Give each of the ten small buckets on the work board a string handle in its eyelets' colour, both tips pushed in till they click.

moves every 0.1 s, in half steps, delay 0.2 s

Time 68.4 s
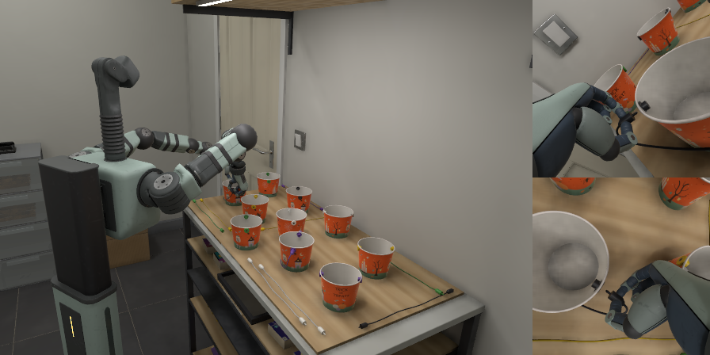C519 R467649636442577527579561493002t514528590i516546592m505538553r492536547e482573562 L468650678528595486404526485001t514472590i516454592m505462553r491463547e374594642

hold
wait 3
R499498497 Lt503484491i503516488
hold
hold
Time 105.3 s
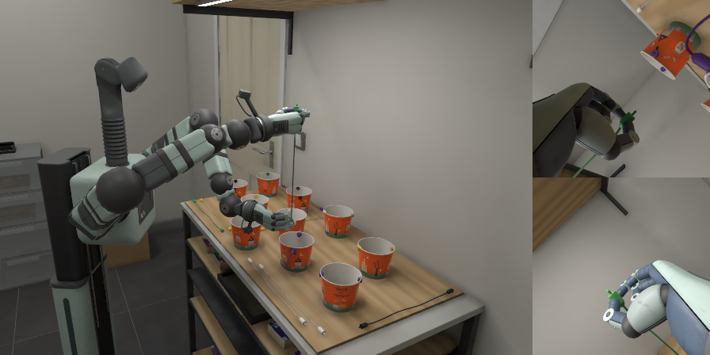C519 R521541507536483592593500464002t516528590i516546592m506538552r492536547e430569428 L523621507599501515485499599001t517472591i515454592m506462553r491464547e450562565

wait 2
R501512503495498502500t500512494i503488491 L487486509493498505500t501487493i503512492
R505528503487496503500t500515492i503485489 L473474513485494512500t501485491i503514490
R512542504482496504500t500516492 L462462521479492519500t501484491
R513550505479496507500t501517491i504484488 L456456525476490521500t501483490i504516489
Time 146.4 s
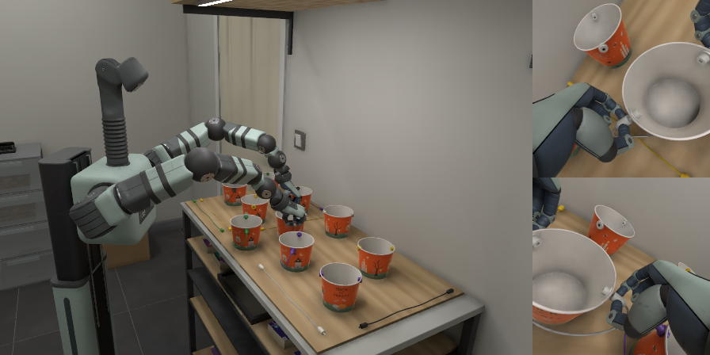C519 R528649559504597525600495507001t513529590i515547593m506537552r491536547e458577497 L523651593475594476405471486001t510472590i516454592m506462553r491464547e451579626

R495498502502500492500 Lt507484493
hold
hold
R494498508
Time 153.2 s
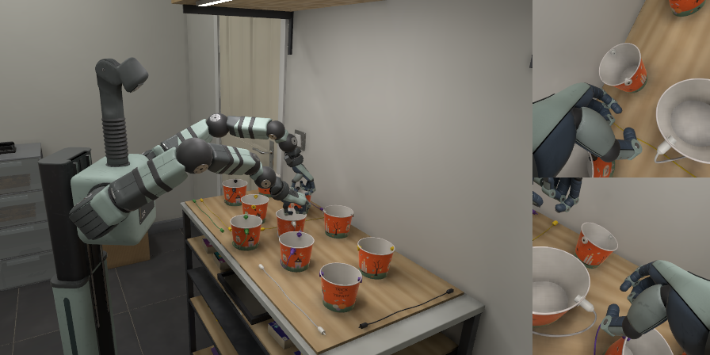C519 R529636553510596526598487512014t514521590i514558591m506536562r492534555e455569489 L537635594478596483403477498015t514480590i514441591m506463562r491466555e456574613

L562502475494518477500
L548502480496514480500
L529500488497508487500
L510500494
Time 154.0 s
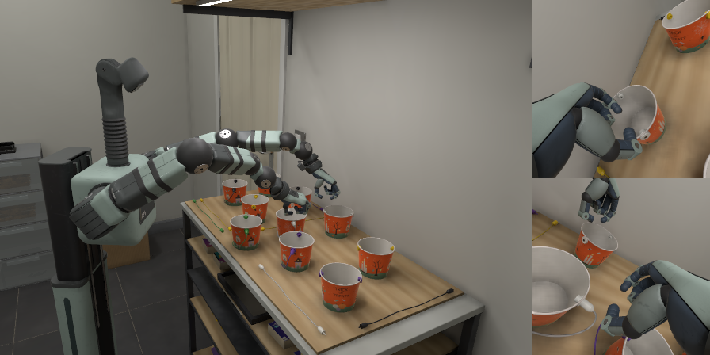C519 R529636553510596526598487512014t514521590i514558591m506536562r492534555e455568489 L558636587497598480401500516015t514480590i514441591m506463562r491466555e464585603

L495510497
L493530496
L492548498
L492554498
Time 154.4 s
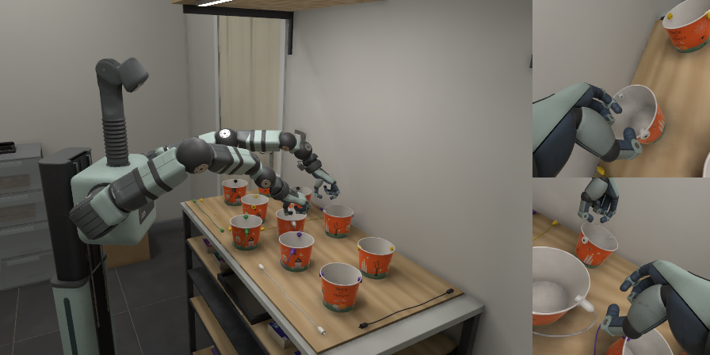C519 R529636553510596526598487512014t514521590i514558591m506536562r492534555e455568489 L558637588497598480401500516015t514480590i514441591m506463562r491466555e464585604

L492550498
L495540497
L496524496
hold
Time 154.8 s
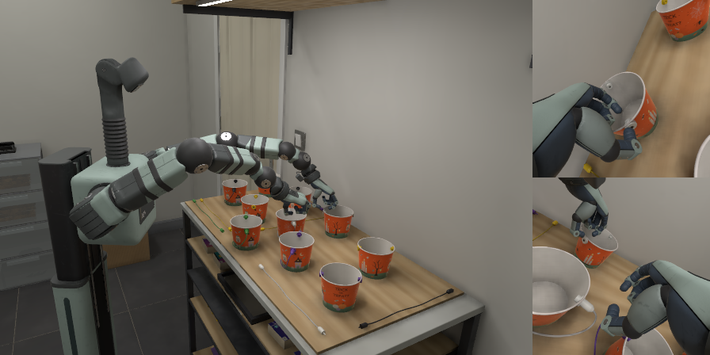C519 R529636554510596526598487512014t514521590i514558591m506536562r492534555e455568489 L557647588497598480401500516015t514480590i514441591m506463562r491466555e464589608

hold
L496498500
hold
Lt500498500i500502500
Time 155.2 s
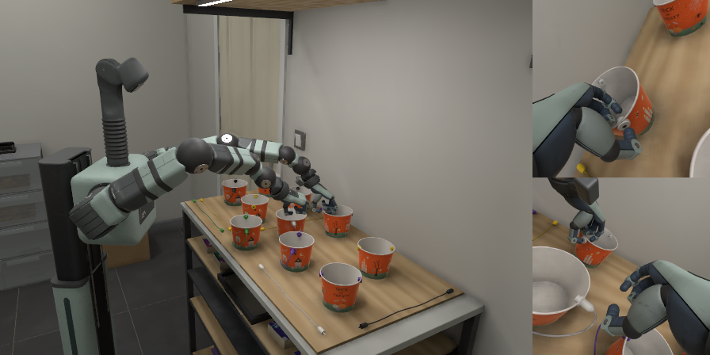C519 R529636553510596526598487512014t514521590i514558591m506536562r492534555e455568489 L557651587497598480401500516016t514480590i514441591m506463562r491466555e464591608

Lt500495500i500505500
hold
Li500505500
Li500505500
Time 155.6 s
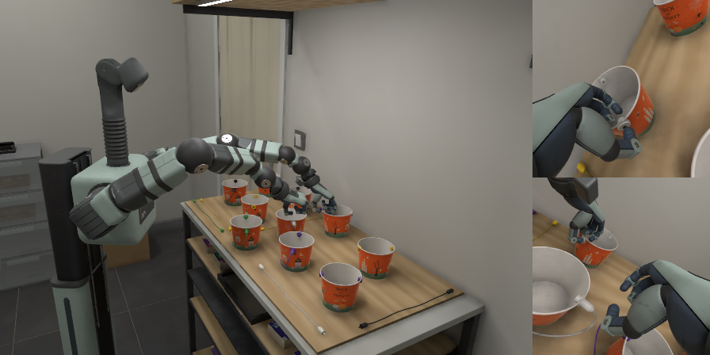C519 R529636554510596526598487512014t514521590i514558591m506536562r492534555e455568489 L557651588497598480401500516013t514479590i514443591m506463562r491466555e464591608

Lt500499500i500505500
Lt500498500i500505500
Lt501497500i501505500
Lt501497500i501505500
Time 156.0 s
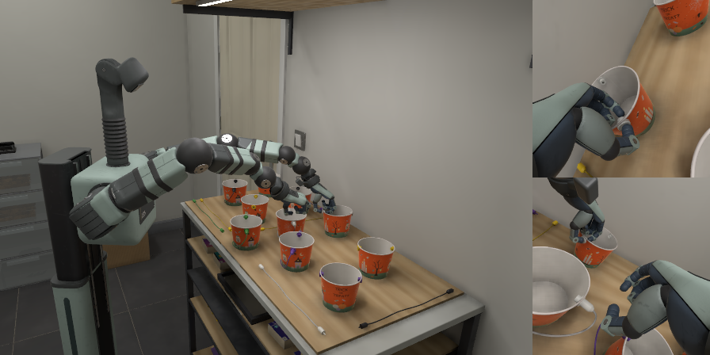C519 R529636554510596526598487512014t514521590i514558591m506536562r492534555e455568489 L557651588497598480401500516006t514475590i515449592m506463562r491466555e464591608

Lt500501500
Lt500497498i500504497
Lt501491495i502508494m500500497r500500498
Lt501487493i502510492
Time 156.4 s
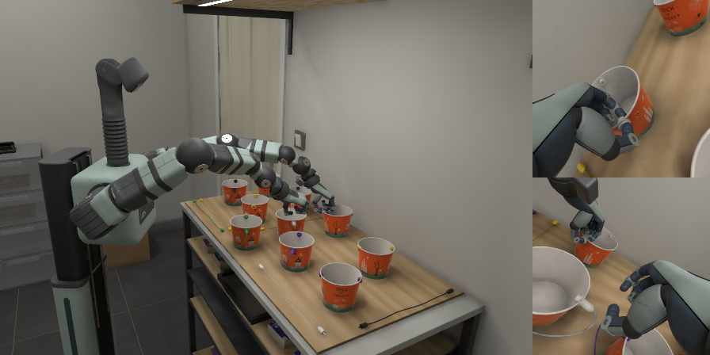C519 R529636553510596526598487512014t514521590i514558591m506536562r492534555e455568489 L557651588497598480401500516003t515474591i516453592m506463562r491466555e464591608

L490498497500508500500t501488494i501509494r500500498
L487498500498516499500t501487494i500510494m500500497r500500498
L484498501498520499500t502487495i500510495r500500498
L484500501500522500500m500500497r500500498
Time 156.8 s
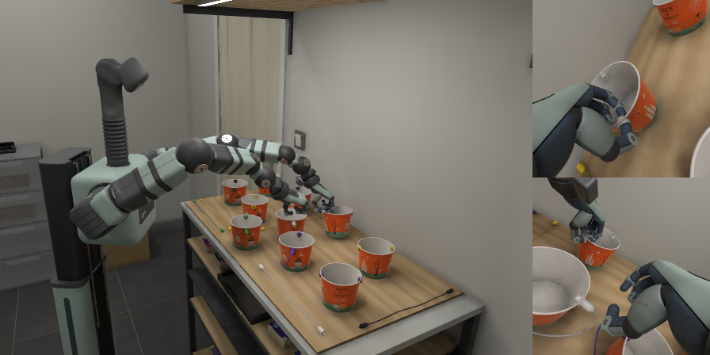C519 R529636553510596526598487512014t514521590i514558591m506536562r492534555e455568489 L556651587496598480402500518001t514473589i518455590m506463559r492466553e464591608

L483498498500522500500t503488494i501511494r500500498
L483498498500522500500m500500498r500500498
L483498498501524498500
L485498499501524498500m500500498r500499498
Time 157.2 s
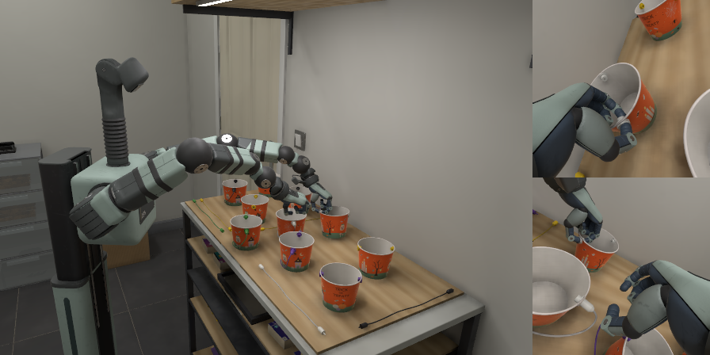C519 R529636554510596526598487512014t514521590i514558591m506536562r492534555e455568489 L554651588493598480406500533001t513472590i516454591m506463556r492466551e463591610

L485498499500520500500
L487498498500516500500
hold
Lm500499499r500499499
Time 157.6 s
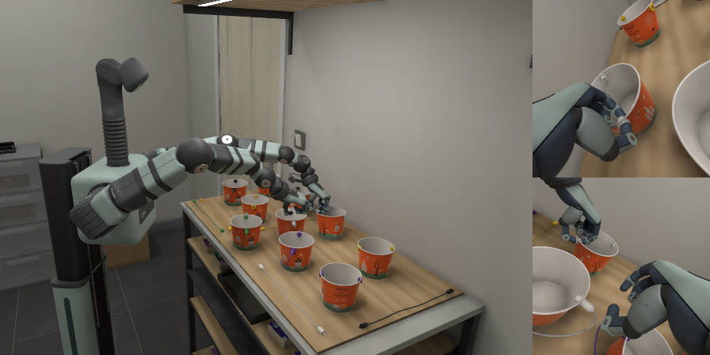C519 R529636554510596526598487512014t514521590i514558591m506536562r492534555e455568489 L551651588490598481412501548001t514472590i516454591m506463554r491465549e463592610

L495498497
hold
hold
hold
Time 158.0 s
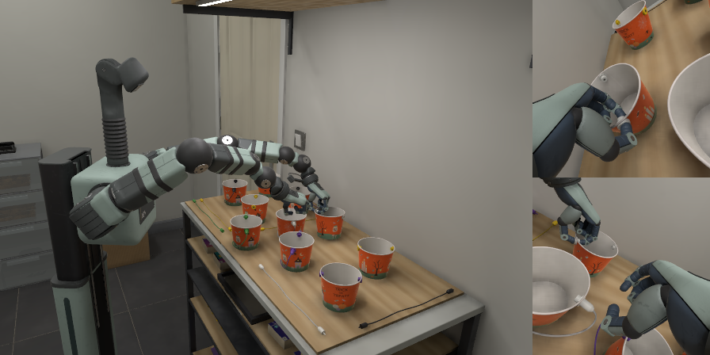C519 R529636553510596526598487512014t514521590i514558591m506536562r492534555e455568489 L551651588490598482414501551001t514472590i516454591m506462553r491464548e464593610

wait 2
L494498499
hold
L495498497
hold
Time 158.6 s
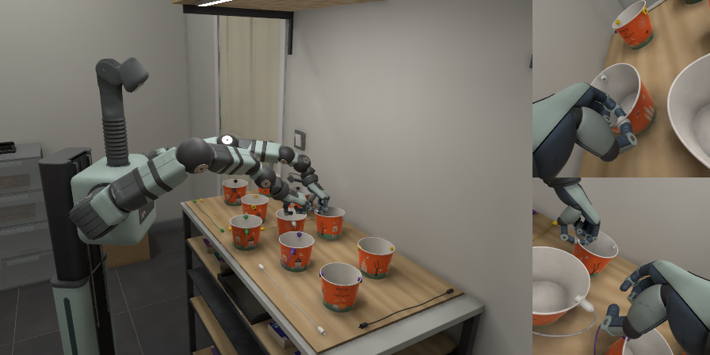C519 R529636553510596526598487512014t514521590i514558591m506536562r492534555e455568489 L551651588490598482414501551001t514472590i516454591m506462553r491464547e463592610

Li502510495
Lt502494497i501505498
Lt500501500i500501500
Li500500499
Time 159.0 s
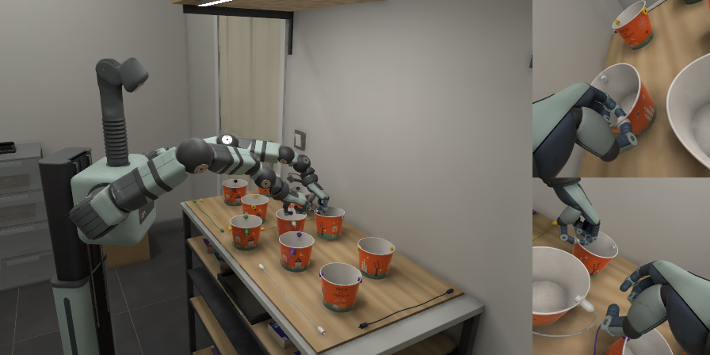C519 R529636554510596526598487512014t514521590i514558591m506536562r492534555e455568489 L551651588490598482414501551001t514472590i516454591m506462553r491464547e463592611

Li500499499
Lt500501500
Lt500502500i500499500
Lt500506500i499494500m500500501r500500501
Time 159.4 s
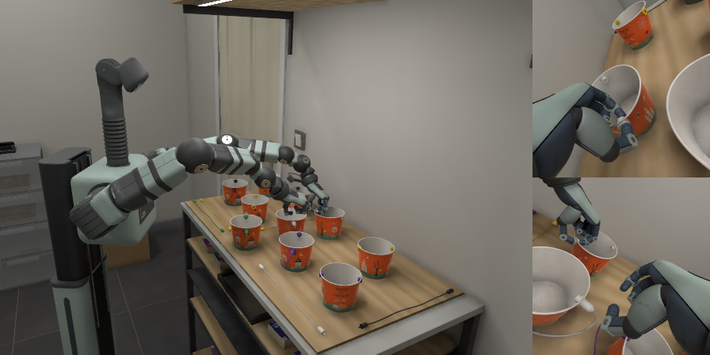C519 R529636553510596526598487512014t514521590i514558591m506536562r492534555e455568489 L550651588490598482414501551004t514474590i515453591m506462553r491464547e463592611

Lt500509500i499488500m500501504r500501504
Li499489500m500502506r500502505
Lt500503500m500501506r500501504
Lt500499500m499500505r500500503
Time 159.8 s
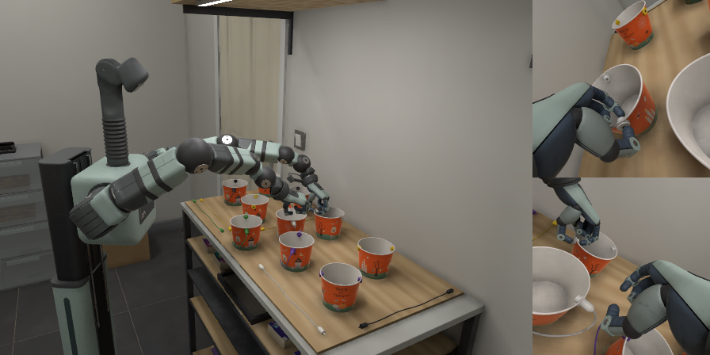C519 R529636554510596526598487512014t514521590i514558591m506536562r492534555e455568489 L551651588490598482414501551012t514479590i515447591m506462554r492465549e463592611

Lr500500504
L496488498m500500502r500500505
L496472498r500500505e506502483
L495454497m500500501r500500502e505494480
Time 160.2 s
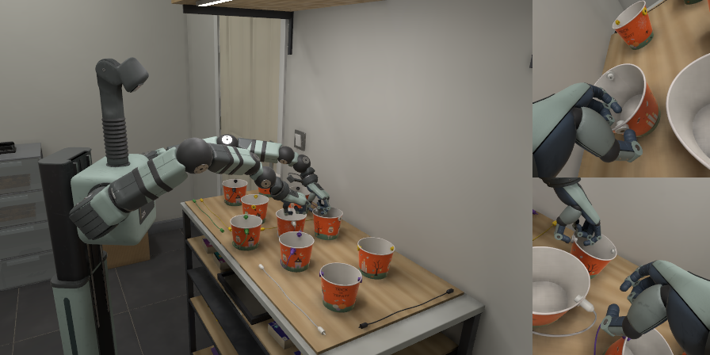C519 R529636554510596526598487512014t514521590i514558591m506536562r492534555e455568489 L550651588490598482414501551017t514482590i514440591m505463561r492466554e463592611

L493444496r500500499e501484480
L495442497e501482480
L495450497502502501500r500500498e503486477
L495466497
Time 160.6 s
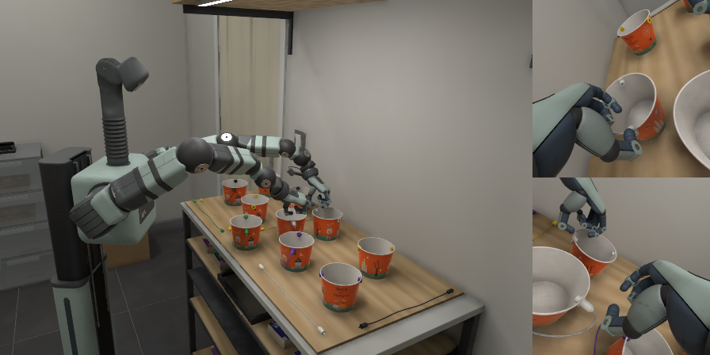C519 R529636554510596526598487512014t514521590i514558591m506536562r492534555e455568489 L551644588490598481414501551017t514481590i514440591m505463562r492466558e463590609

L495484497500500500500
L496496498
hold
hold
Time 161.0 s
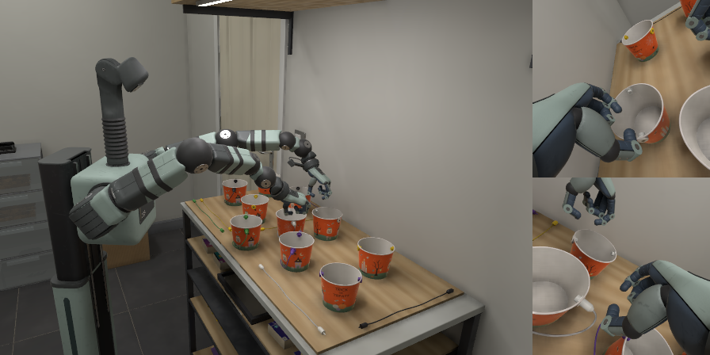C519 R529636553510596526598487512014t514521590i514558591m506536562r492534555e455568489 L550636588489598482414500552017t514481590i514440591m505463562r492466555e463586607

R488500483500496500500
R474504462499490502500
R459508439496484504500
R446512421494480508500
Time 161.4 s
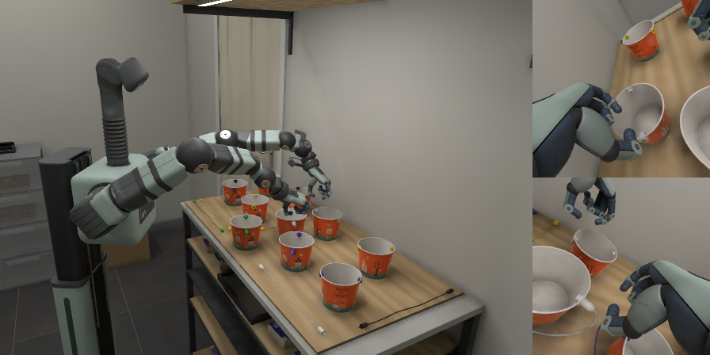C519 R528636553509596526598487513014t514521590i514558591m506536562r492534555e455568487 L551636588489598482414500551017t514481590i514440591m505463562r492466555e463587607

R439514411492478507500
R438514410492476507500e479492404
R438514410494476508500
R438514413494476508500
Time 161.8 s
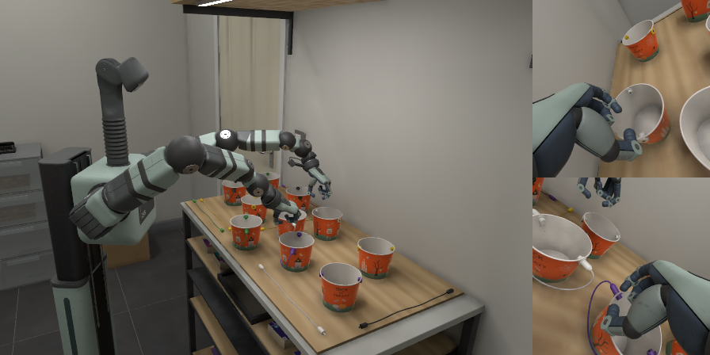C519 R518638538503597523596491527014t514521590i514558591m506536562r492534555e452563471 L551636588489598482414500551017t514481590i514440591m505463562r492466555e463587607

R447512424495478506500
R457508443495482506500
R471506463496490504500
R488502485
